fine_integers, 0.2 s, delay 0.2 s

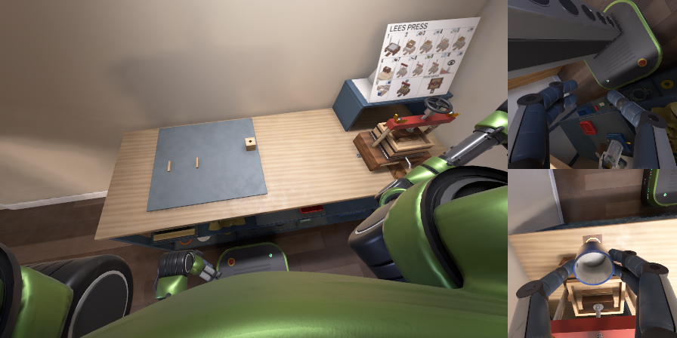R 333 -796 1048, 0 0 -100, -1 100 0, 44, tips 0 -30 144, 12 31 146, -12 31 147. L 110 153 758, -32 -47 -82, 60 57 -56, 44, tips 0 31 146, 12 -30 147, -12 -30 147. Base. Head -9 60. Camera 97 -13 1566, 49 -7 -87, -15 -99 0
33324,-79631,104757,173,-31411,-68,4363,0,-3019,14444,1152,3055,14638,-1151,3053,14657,10950,15279,75770,-10878,-26740,8809,4364,0,3110,14580,1151,-2966,14658,-1152,-2962,14654,0,0,0,-1486,10494

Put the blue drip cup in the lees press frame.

33347,-79689,95281,163,-31443,62,2877,0,-925,13834,1151,1274,14157,-1152,1273,14175,10957,15316,75773,-10880,-26732,8820,4363,0,3062,14586,1152,-3014,14648,-1152,-2971,14648,0,-6,-1,-1490,10495
